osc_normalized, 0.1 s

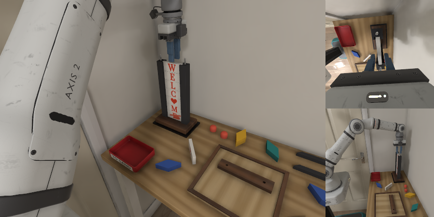R 697 163 318, 0 0 -100, 100 -10 0, 26. Base. Camera 113 -180 526, 68 49 -54, 54 -84 -8

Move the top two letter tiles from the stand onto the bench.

[0.000, 0.000, -0.087, 0.000, 0.000, 0.000, 0.52, 0.000, 0.000, 0.000]
